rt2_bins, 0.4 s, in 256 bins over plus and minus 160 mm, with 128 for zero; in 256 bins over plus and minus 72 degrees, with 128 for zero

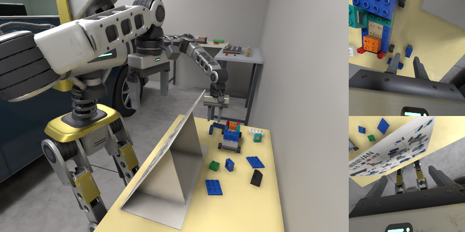R 340 -36 321, 0 0 -100, 0 -100 0, 110. L 369 394 82, 0 0 -100, -94 -35 0, 36. Base. Camera 676 -440 532, -48 75 -45, 84 55 3

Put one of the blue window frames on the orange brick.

0 128 128 128 128 128 128 0 125 127 121 128 127 120 171 128 128 128
